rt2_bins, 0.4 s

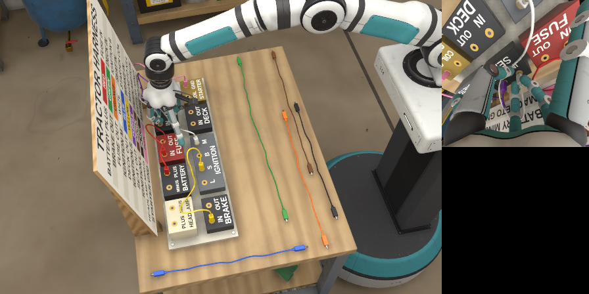R 799 -95 100, 10 0 -100, 100 0 10, 19, tips 0 -17 146, 113 -37 129, 11 12 146, -11 15 147, -113 -37 129. Base. Camera 731 747 1171, -6 -55 -84, -98 18 -5

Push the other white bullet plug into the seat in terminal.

0 128 128 127 128 128 128 249 128 128 128 128 128 128 127 130 128 128 128 128 128 128 128 128 128 128
